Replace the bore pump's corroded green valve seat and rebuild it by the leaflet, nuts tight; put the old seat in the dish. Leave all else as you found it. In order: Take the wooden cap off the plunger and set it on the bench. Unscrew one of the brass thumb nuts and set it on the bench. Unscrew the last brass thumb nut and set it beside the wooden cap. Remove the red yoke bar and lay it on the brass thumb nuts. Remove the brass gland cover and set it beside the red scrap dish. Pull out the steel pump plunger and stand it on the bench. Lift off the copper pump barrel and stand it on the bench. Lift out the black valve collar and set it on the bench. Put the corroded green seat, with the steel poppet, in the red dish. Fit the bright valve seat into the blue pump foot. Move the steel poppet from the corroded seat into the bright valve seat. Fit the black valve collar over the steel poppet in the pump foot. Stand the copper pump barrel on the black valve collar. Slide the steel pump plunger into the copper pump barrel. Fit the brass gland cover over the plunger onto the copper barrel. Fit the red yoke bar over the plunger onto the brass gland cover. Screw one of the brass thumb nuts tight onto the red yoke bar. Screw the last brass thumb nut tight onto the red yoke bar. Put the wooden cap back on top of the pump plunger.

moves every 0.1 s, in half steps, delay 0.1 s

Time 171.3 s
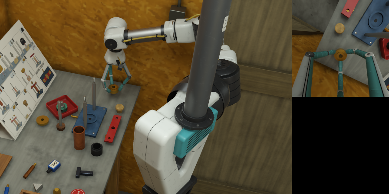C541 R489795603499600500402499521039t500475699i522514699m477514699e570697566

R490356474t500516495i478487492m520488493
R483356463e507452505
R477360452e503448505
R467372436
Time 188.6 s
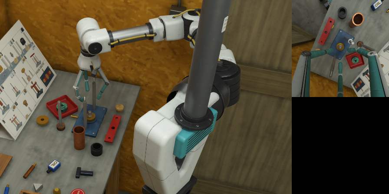C541 R467774565499600501402499521058t500465699i530517699m469518700e559693566

R510406459
R519434428
R527458401
R531482379
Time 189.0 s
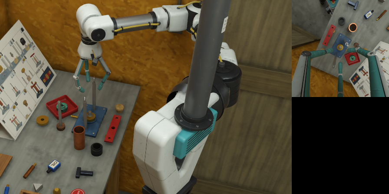C541 R470762556499600501402499521058t500465699i530517699m469518700e561688567

R533502374
R531532379
R529562391e498528498
R524592409e495542495
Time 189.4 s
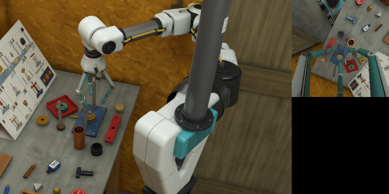C541 R474765537500600501402499522058t500465699i530518699m469518700e561690567

R520612424
R517626442
R513630455
R508620471
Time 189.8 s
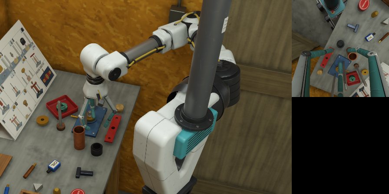C541 R477785526500600500402500522058t500465699i530518699m469518700e558700565

R505602481
R504574488
R503548492
R501526494
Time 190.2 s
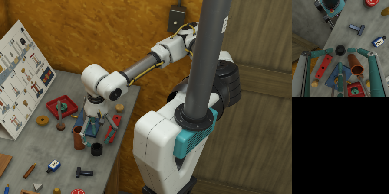C541 R478799524500600500402500522058t500465699i530518699m469518700e558708563

hold
R500502498500500500500
hold
hold
hold
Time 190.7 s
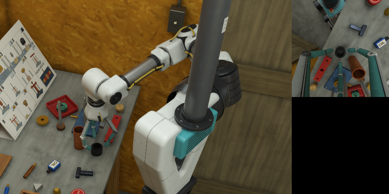C541 R478801524500600500402500521058t500465699i530518699m469518700e558709563

hold
R500508498
R500520498
R500534498
R500540498e499512496
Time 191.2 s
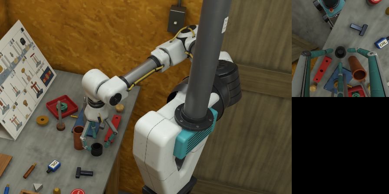C541 R478804524500600500402500522058t500465699i530518699m469518700e558710562

R501538496
R500528498
R499516496
hold
